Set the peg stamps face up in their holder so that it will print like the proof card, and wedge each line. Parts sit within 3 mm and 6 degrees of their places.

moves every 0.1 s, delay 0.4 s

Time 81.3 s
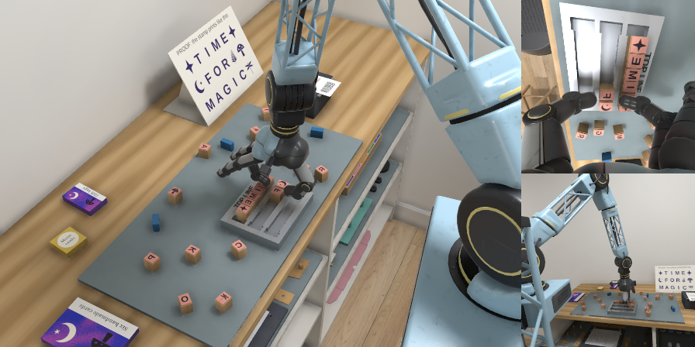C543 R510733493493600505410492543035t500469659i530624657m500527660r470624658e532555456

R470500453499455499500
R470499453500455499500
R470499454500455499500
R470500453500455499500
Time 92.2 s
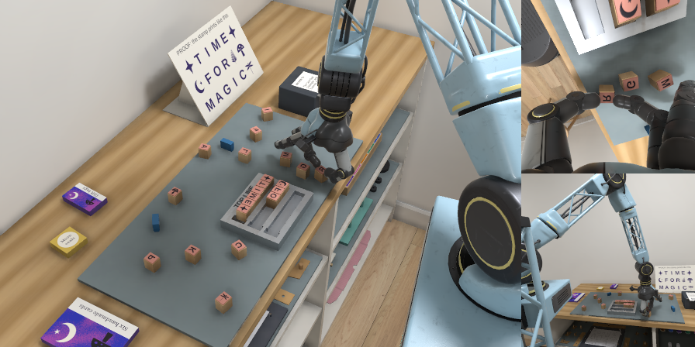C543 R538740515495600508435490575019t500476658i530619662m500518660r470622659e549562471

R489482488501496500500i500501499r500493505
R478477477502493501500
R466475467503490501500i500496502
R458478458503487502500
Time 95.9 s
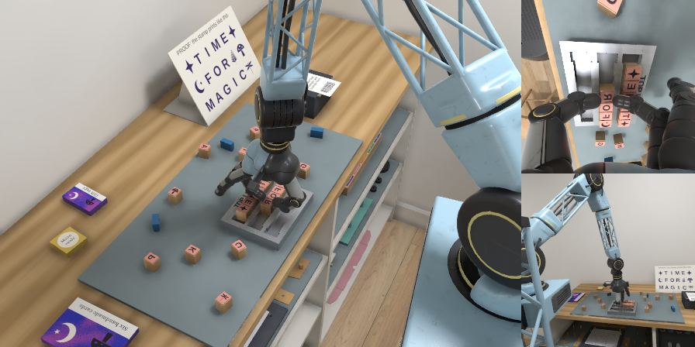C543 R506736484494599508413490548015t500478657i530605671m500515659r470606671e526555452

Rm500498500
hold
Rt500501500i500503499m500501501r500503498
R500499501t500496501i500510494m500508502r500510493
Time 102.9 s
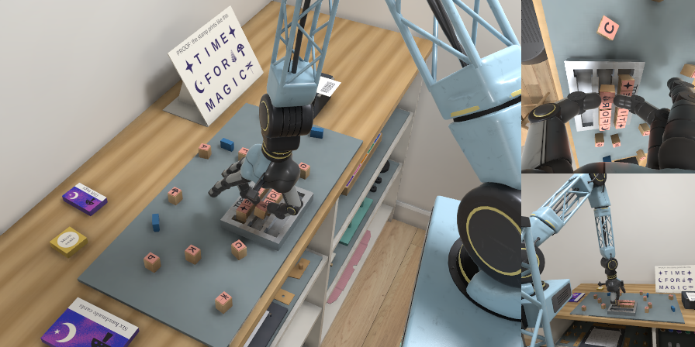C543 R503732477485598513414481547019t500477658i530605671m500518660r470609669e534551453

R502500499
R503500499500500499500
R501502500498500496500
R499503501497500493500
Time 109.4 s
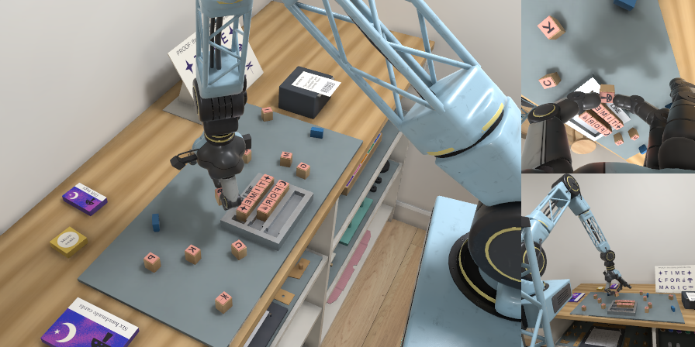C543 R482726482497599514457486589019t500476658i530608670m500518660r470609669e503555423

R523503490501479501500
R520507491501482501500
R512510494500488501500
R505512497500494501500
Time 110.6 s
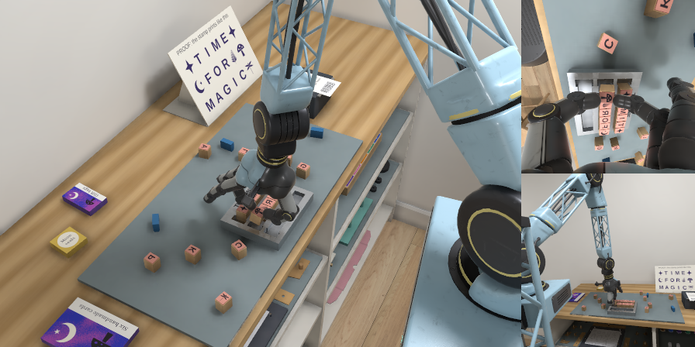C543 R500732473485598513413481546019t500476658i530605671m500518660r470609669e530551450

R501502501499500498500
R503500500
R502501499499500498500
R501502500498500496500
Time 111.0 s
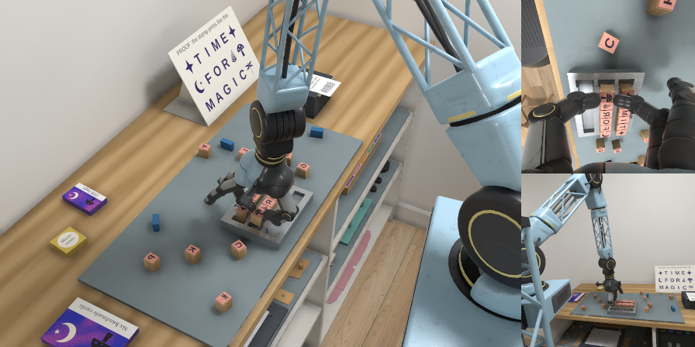C543 R500733473489599510413485548019t500476658i530605671m500518660r470609669e528552450

R499503501497500494500
R496503502495500491500
R496503503494500489500
R497503503
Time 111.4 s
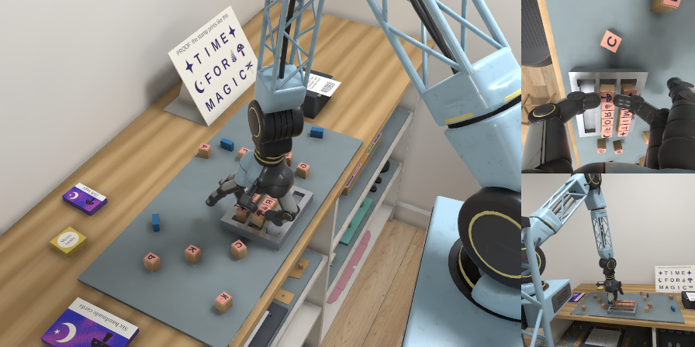C543 R501734473491599509413488548019t500476658i530605671m500518660r470609669e526552449

R499503502500500498500
R502502502501500502500
R502502502500500502500
R500501501499500502500
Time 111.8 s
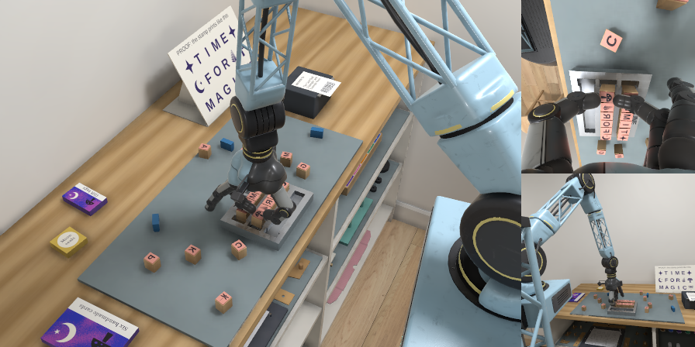C543 R500735474503600502412501548019t500476658i530605671m500518660r470609669e515555441

hold
hold
Rt500502499m500497499r500504497
R500499500t500501500m500499500r500501499
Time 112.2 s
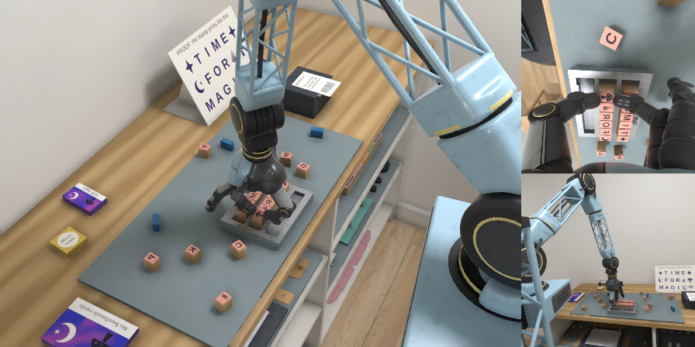C543 R501736475501600502412500548019t500476658i530605671m500518660r470609669e515556442

R500497500t500499500m500501500r500501500
R500495501
R501490503t500498500m500502500
R504486509t500496500i500508495m500505500r500507495
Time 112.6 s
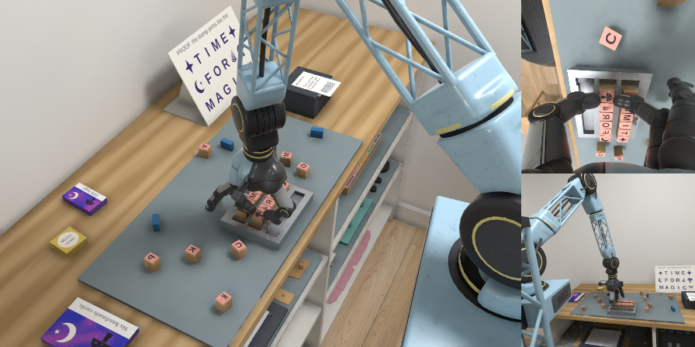C543 R501736475501600502412500548019t500476658i530605671m500518660r470609670e516556443

R508486522t500494500i500513492m500508500r500511492e508493501
R512491536i500515490m500508500r500512491
R516496552500500501500i500511491m500506500r500509493
R520499562i500507494r500506495
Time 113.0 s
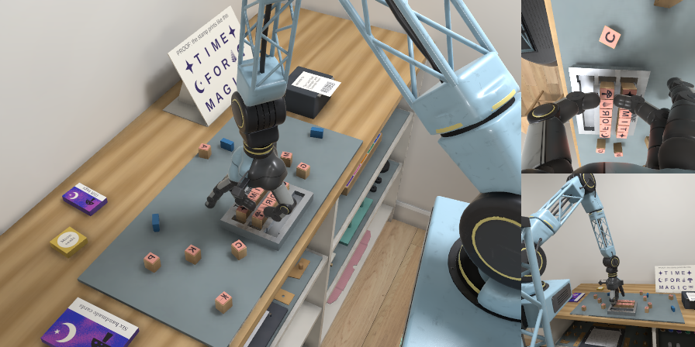C543 R501733476500600502412500548021t500475658i530605671m500519660r470609669e517555442

R523500568
R522500567501500502500
R520501561i500501499r500501499
R518502553
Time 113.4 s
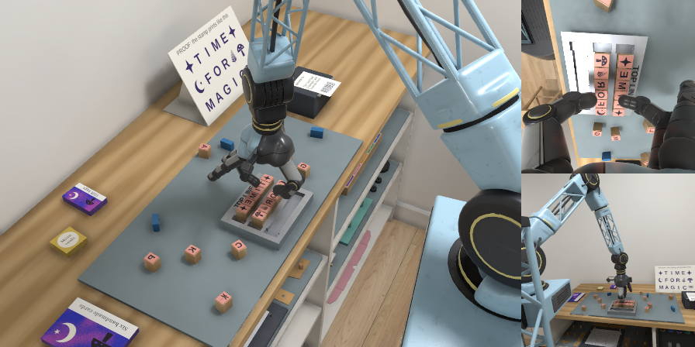C543 R506730492500600502412499548034t500470658i530621660m500527660r470621660e522554447

R513503539
R507503524r500502498
R504501510
R502500503
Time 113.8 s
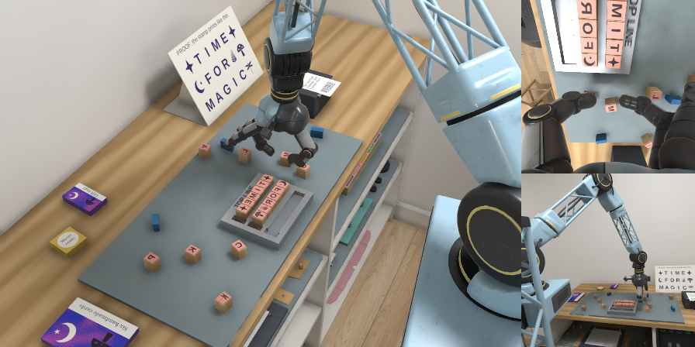C543 R514730518498600502412498548036t500469658i530624657m500528660r470623658e532559460

Rr500503497
hold
hold
R500502500500498501500
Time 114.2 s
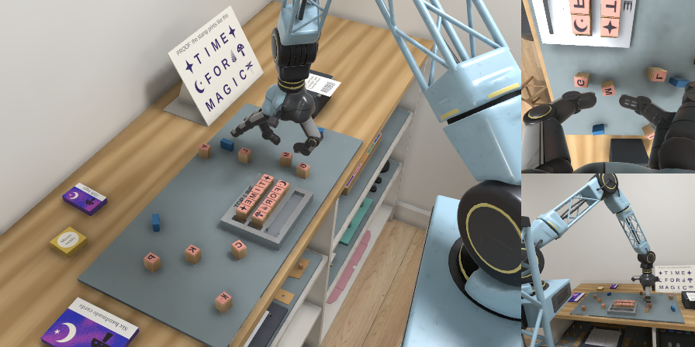C543 R517731527498600502412497548036t500469658i530624657m500528660r470623659e535564466

R500504501501494502500
R501507503501489503500
R500508503502486504500
R500508503502488504500
R500505502501492503500
R500502501500496502500
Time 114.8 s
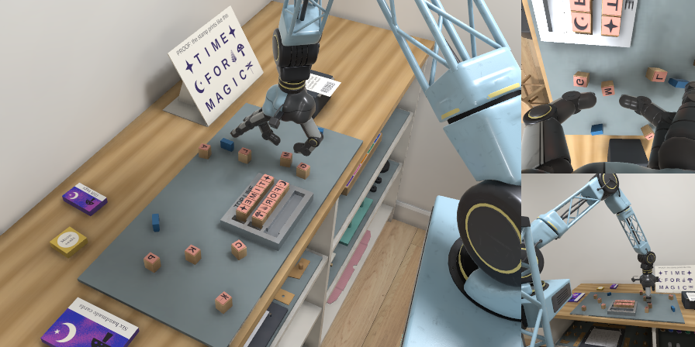C543 R517732527497600503411496545036t500469658i530624657m500528660r470623659e537564467

hold
R501500500500500500500
hold
hold
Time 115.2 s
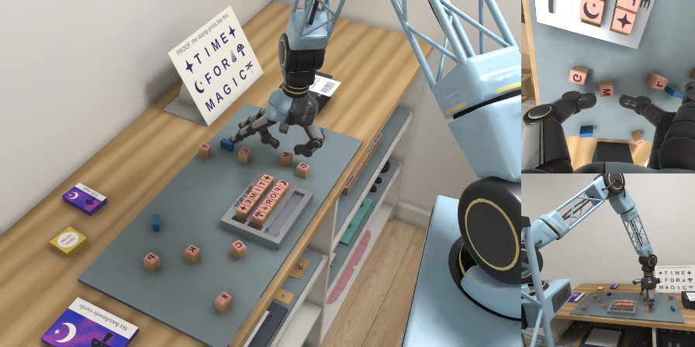C543 R517735528492600504405491530036t500469658i530624657m500528660r470622659e544565472

R500507499500498500500t500504500m500497500r500502498
R500513499500497500500t500505500m500495500
R500514500500497500500t500505500
R500509501t500504500m500495500
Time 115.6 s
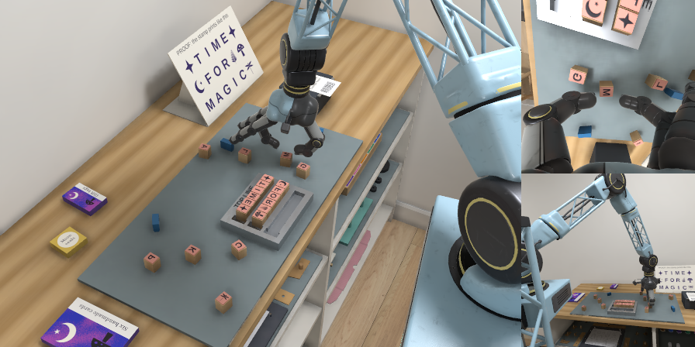C543 R517735528491600504405491528036t500469658i530624657m500528660r470622659e545566472

R500504500m500495500
Rt500503499m500495500
Rt500503499m500495500
Rt500504499m500495500
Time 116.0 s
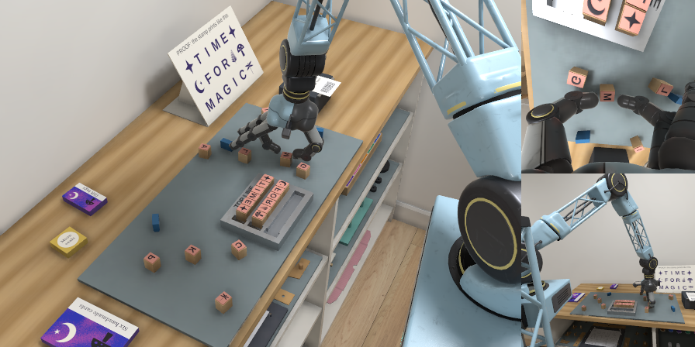C543 R517739528491600503404491526028t500473658i530624657m500524660r470622660e545568474

Rt500500499m500499499
Rt500501499i500494505m500497498r500499500
R500501500i500493506r500497503
R500500500t500502499i500493506m500495498r500496503
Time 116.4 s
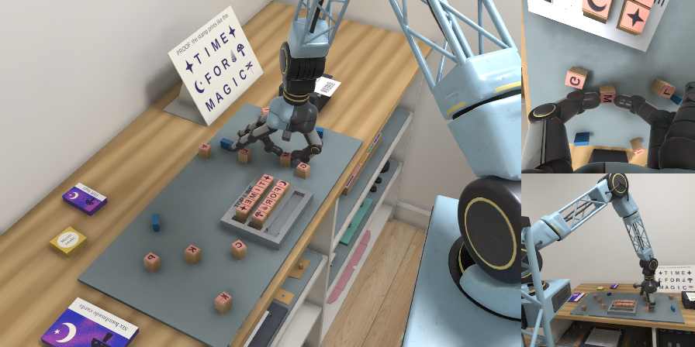C543 R517740528491600503404491525020t500476658i530624657m500519660r470621660e545569475

R500497499i500492506r500497502
R500493498i500492506
R501486491500502501500i500492505r500495504
R503480483501504501500i500493504m500496499r500494504
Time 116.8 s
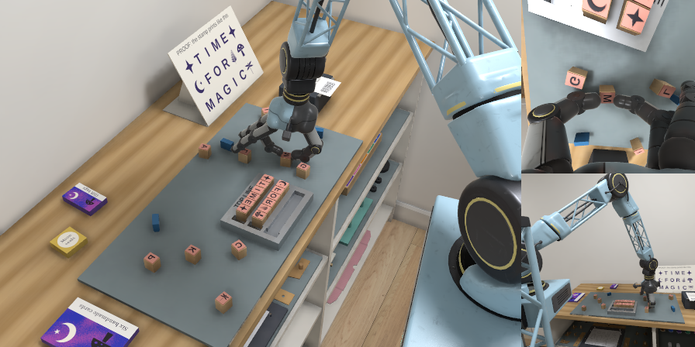C543 R517740528491600503404491525019t500476657i530619661m500518660r470618663e545569475

R505475470502506502500
R506475458502508503500i500497502r500499500
R507481450502509503500m500496498r500498501
R508488448502510503500r500496502
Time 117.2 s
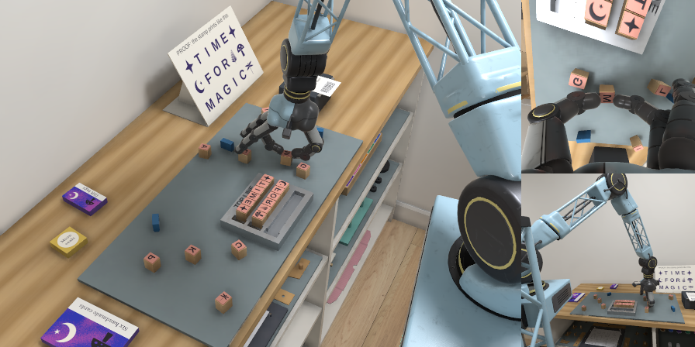C543 R518736526491599504404490527019t500476658i530610668m500518660r470614666e546567474

R507496451502509503500
R507502458502508502500
R505509469501506501500
R501513481500504501500
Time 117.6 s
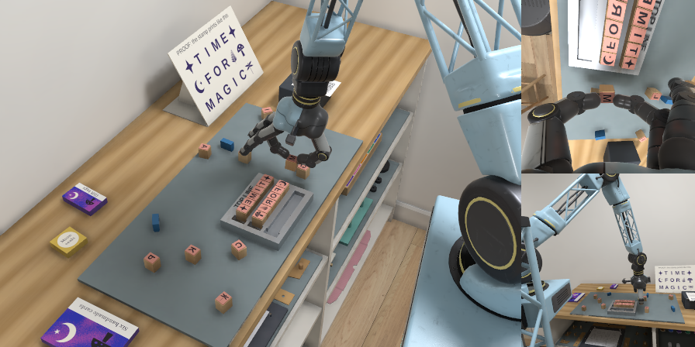C543 R520728509487599509408485537019t500476658i530606670m500518660r470609669e550554465

R501512491
R501508497
hold
R499501500
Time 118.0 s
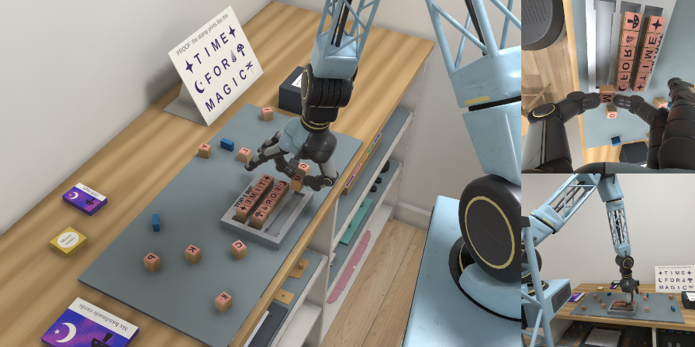C543 R522729494486598513413481546019t500476658i530606671m500518660r470606670e553549461

hold
hold
hold
R501503500502500502500
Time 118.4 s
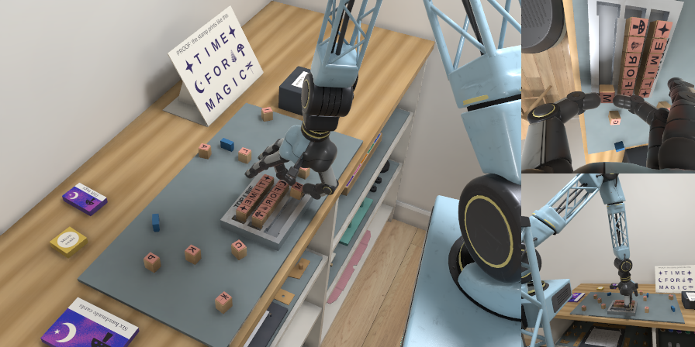C543 R522732492485598513414481547019t500476658i530606671m500518660r470606670e553552464

R502505501503500504500
R502505502
R501502501
R500501499
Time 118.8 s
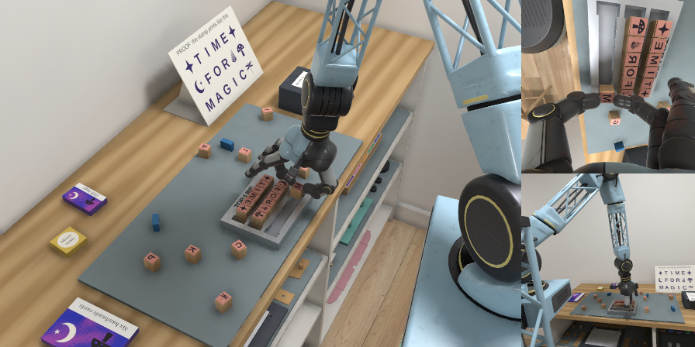C543 R522732493485598513414481547019t500476658i530606671m500518660r470606670e553552464

R503501498500500499500
R503502500498500497500
R499502501496500494500
R496502502495501492500
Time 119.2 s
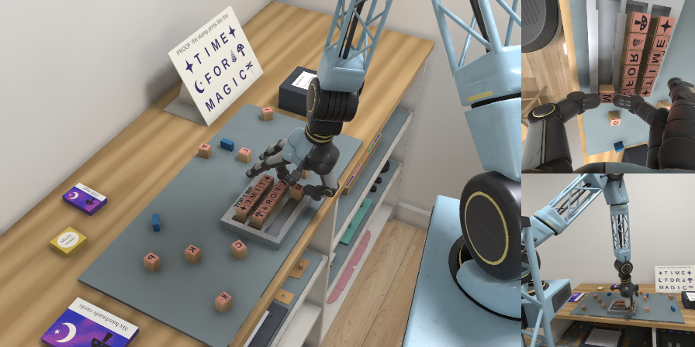C543 R523734493482597515414477546019t500476658i530606671m500518660r470606670e559554468

R496502502496501491500
R497502503496500492500
R498502503
R500502503500500499500
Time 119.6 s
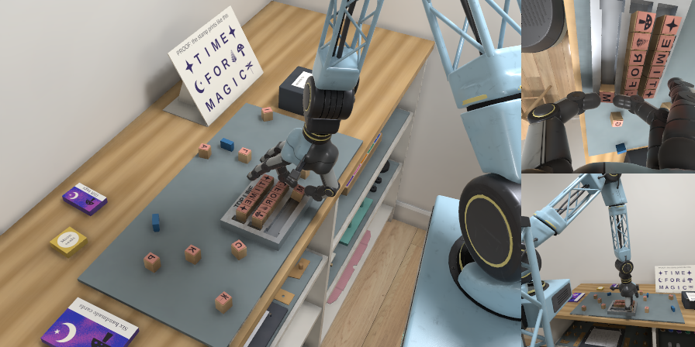C543 R523734493487598512413483547019t500476658i530606671m500518660r470606671e554554466

R502502502501500502500
R502502501500500502500t500503500i500499500m500498500
Rt500501501i500519486m500500502r500519486
Rt500504501m500497502
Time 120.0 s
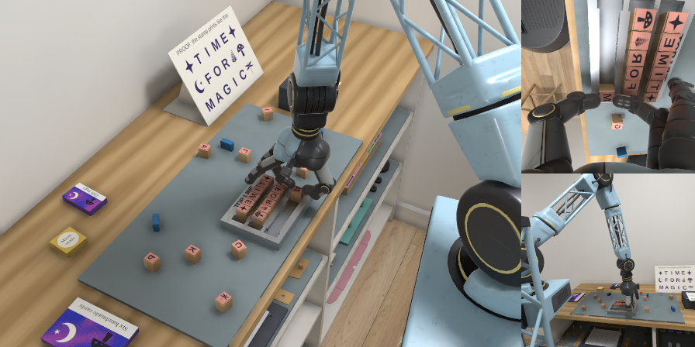C543 R523735494495600507412492548016t500477657i530606671m500516659r470606670e539555460

Rt500499501m500496501
hold
Rt500502500m500499500
Rt500501500m500510500
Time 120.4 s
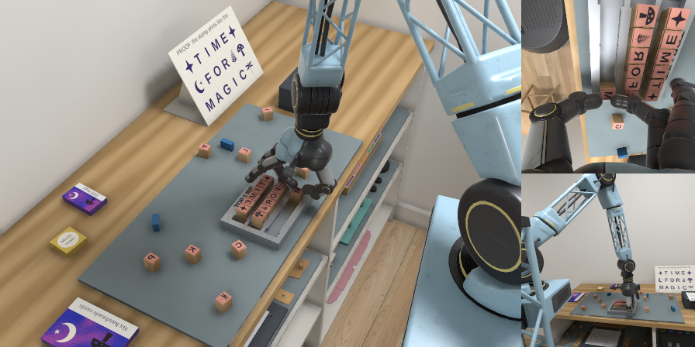C543 R523736495493600507413491548012t500479657i530615665m500514659r470614665e541555462

Rt500497500m500516500
Rt500491501m500517500
Rt500488501
Rt500488501m500505500
Rt500492501
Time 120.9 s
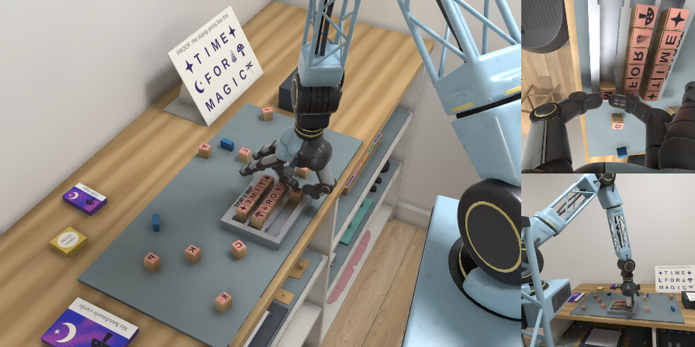C543 R523736494493600507413491548010t500479658i530625657m500512660r470624657e542555462

Rt500499500
Rt500502500
hold
hold
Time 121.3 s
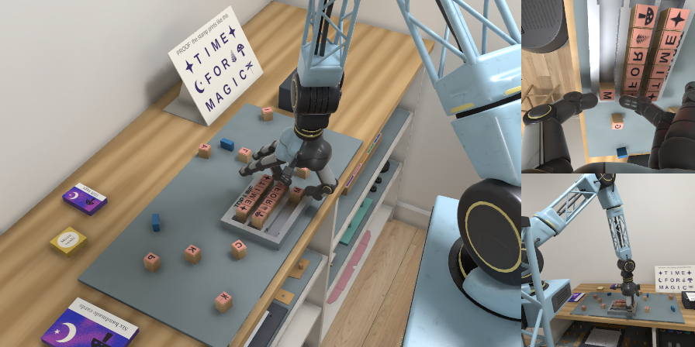C543 R523736495493600507413491548036t500470658i530625657m500528660r470624657e541555462

hold
R500499500
R499496500
R497493502500504500500
R493491504500510500500
R486492509499521500500
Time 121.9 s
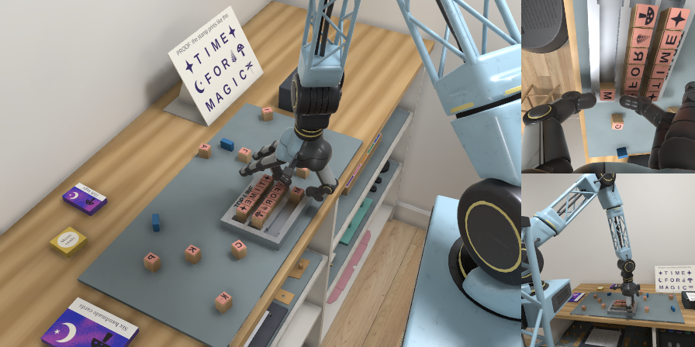C543 R523736495493600507413491548036t500469658i530625657m500528660r470624657e541555462

R480494514499530500500
R476498517500536500500
R475500518500538500500
R474500518500539500500
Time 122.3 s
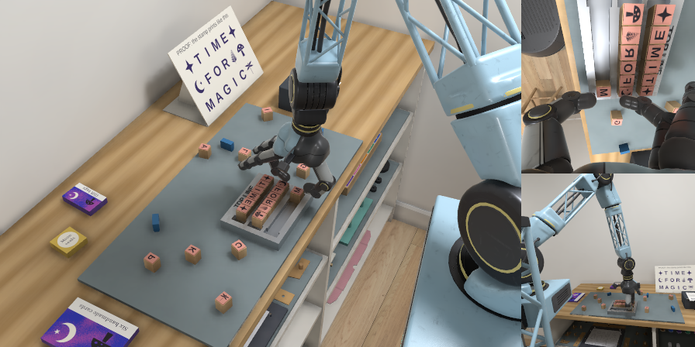C543 R521733496494599508418490556036t500469658i530625657m500528660r470624657e540554460

R474500519500538500500
R473500519501538500500
R474501519501539500500
R473500519501540500500
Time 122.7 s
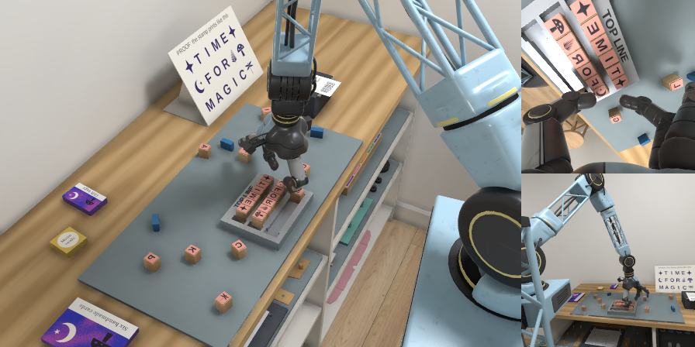C543 R512732503497600509456491589036t500469658i530625657m500529660r470624657e524556452

R473501520500540500500
R473500520501540500500e458538476
R474501520501540499500e463540480
R474500519501539500500e470538485
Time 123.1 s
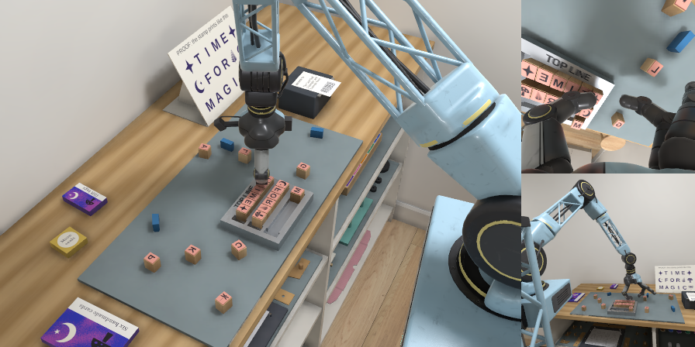C543 R501732510502600509509491599036t500469658i530625657m500529660r470624657e505565441

R475501520501539500500
R476501520501539500500
R474501519500539500500
R475501519500539500500
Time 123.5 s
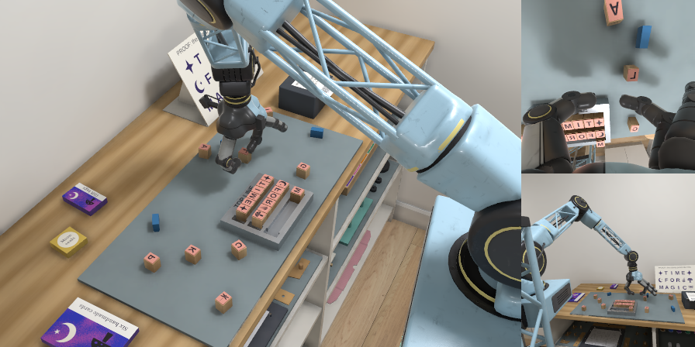C543 R490732518507600507561490579036t500469658i530625657m500529660r470624657e488580432

R475502520501538500500
R476504519501538500500
R476506519501536500500e497533511
R481507516501531501500e499528512
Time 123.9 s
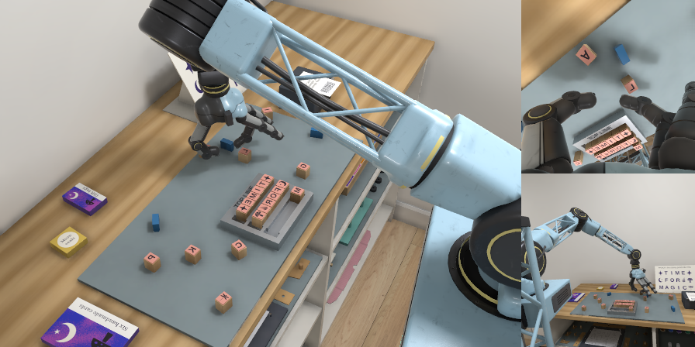C543 R480732526510600502593490535036t500469658i530625657m500529660r470624657e480595430

R486506511500522501500e501519509
R493502506500513501500
R497501502
hold
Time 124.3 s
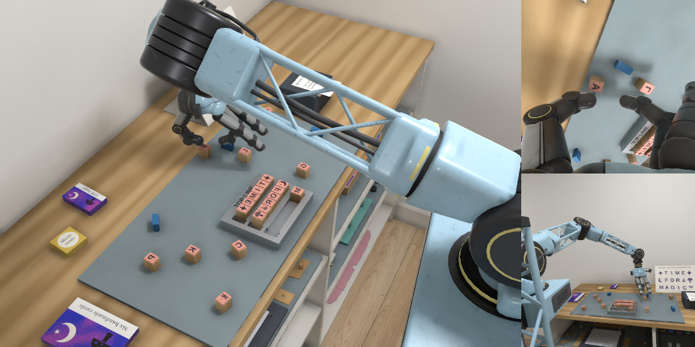C543 R470734533511599498598489483036t500469658i530625657m500529660r470624657e477609433

hold
hold
R499505499t500503500m500497500
R498510498500499500500t500505500m500495500
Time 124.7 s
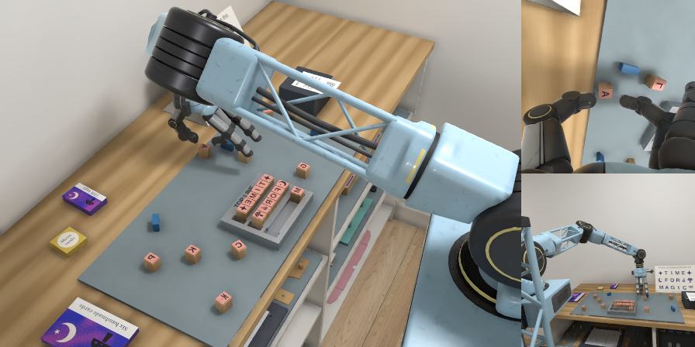C543 R467735536510599496594490467036t500469658i530625657m500529660r470624657e477614436

R499512499
R500509500t500504500m500495500
R501505500t500503500m500496500
Rm500496500
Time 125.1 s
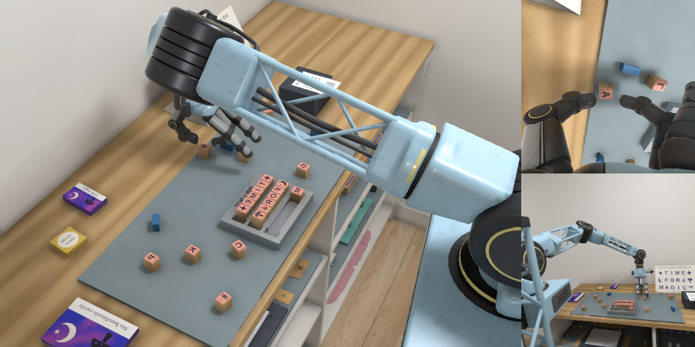C543 R467736535509600497594490468034t500470658i530625657m500527660r470624657e477614436

Rt500503500m500496501
Rt500504500m500496501
Rt500504500m500495500
Rt500500499m500498499
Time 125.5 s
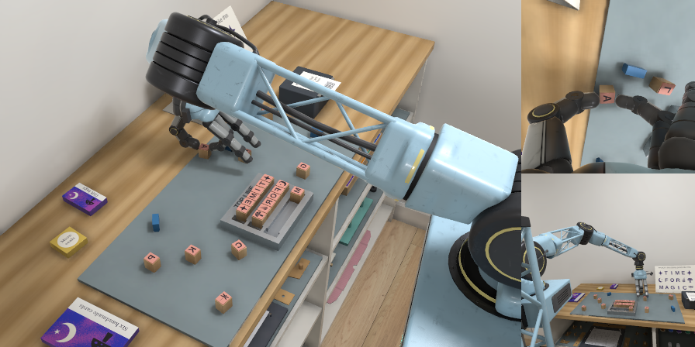C543 R467739535509600497594490468024t500475658i530625657m500522660r470624657e477617437

Rt500501498i500495504m500496497r500496504
R500501500500499500500i500493506r500494505
R500498500t500503499i500493506m500496498r500493506
R501494499500498500500i500492506r500492506
R505486496500493499500i500492506r500492506
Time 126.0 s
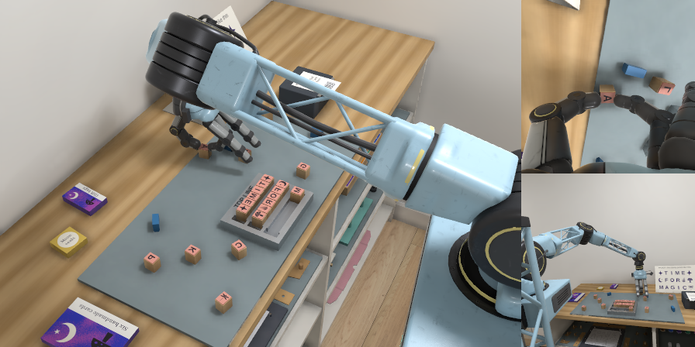C543 R467739535509600497594490468019t500477659i530625657m500519661r470624657e477617437

R510480491500485499500i500492506r500492506
R515475484500474499500i500492505r500492505e498467481
R522475479500464499500i500495503r500493504e499461477
R525480476500459499500
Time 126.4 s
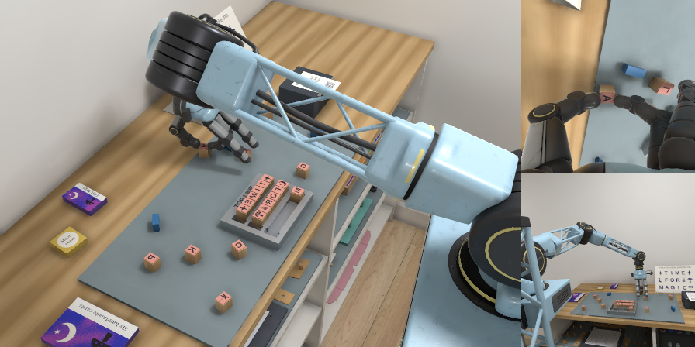C543 R467739535509600497595490470019t500476658i530617663m500518660r470618663e477616436

R525487475499458498500i500498501
R525494475499459497500
R525497476500459498500
R526499475500459498500
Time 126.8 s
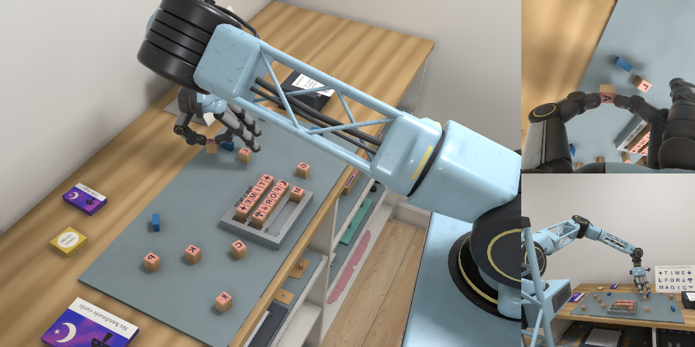C543 R473730530511599500599489503019t500477658i530607670m500518660r470607669e477604430

R526499476501459498500e518463497
R525500476501460498500e522463502
R524499477501461499500e529461509
R525499477500461499500e536461516
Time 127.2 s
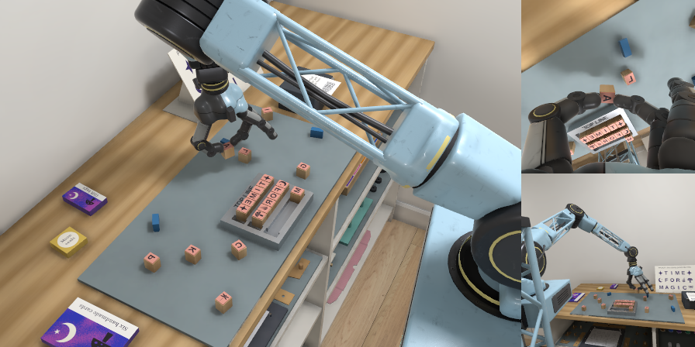C543 R483727520511599507581487557019t500477658i530606671m500518660r470606670e481587424

R525499479500462499500e540464521
R522500480501465499500e543467524
R521499481501468499500e546471527
R519499482500470500500e547476528
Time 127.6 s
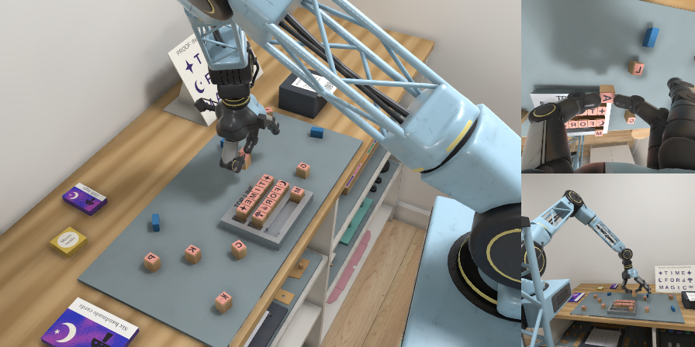C543 R493726511507599514537485592019t500477658i530605671m500518660r470606670e490571426

R518499484500472500500e545480526
R518500485500473500500e544484526
R517500485500474500500
R517499486500474501500
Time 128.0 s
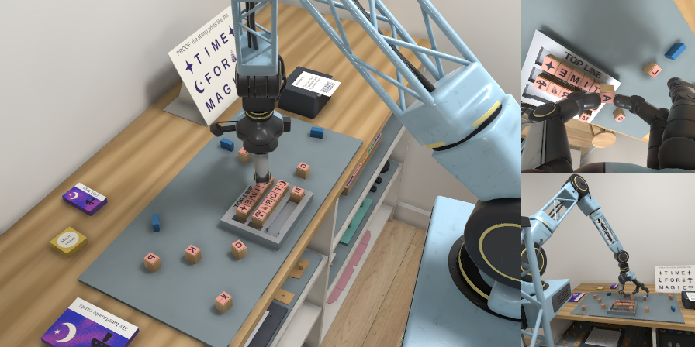C543 R503727503501598517488483598019t500477658i530605671m500518660r470606670e507557435

R517500486500474501500
R517499486500474501500
R516501486500475501500
R516504486500476501500
